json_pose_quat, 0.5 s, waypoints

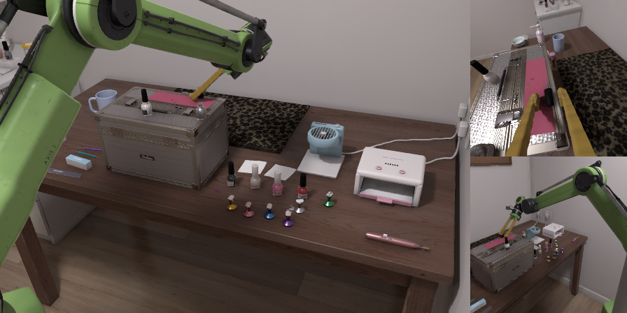R 645 668 960, -50 52 -69, 71 70 0, 40. Camera 298 -545 1507, 30 79 -53, 93 -38 -4
{"arm": {"position": [0.645, 0.668, 0.960], "rotation": [0.361, -0.355, -0.848, -0.154], "gripper": 0.040}}

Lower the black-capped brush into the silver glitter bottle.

{"arm": {"position": [0.645, 0.667, 0.960], "rotation": [0.362, -0.356, -0.848, -0.153], "gripper": 0.001}}
